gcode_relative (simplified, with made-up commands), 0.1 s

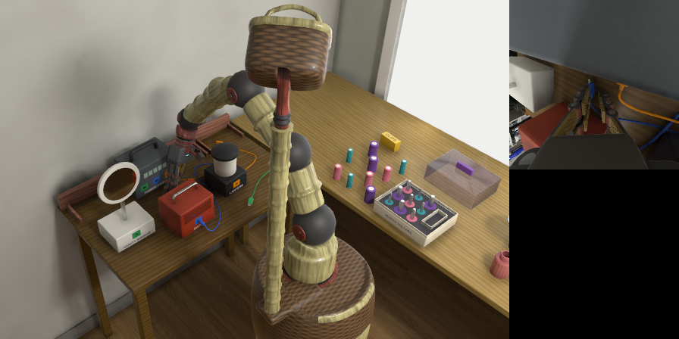R 608 164 810, -17 42 -89, 34 -82 -46, 18. Base. Camera -783 827 2221, 61 -45 -65, -58 -81 2

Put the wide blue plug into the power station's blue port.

G91 G1 X-0.5 Y2.1 Z-0.4
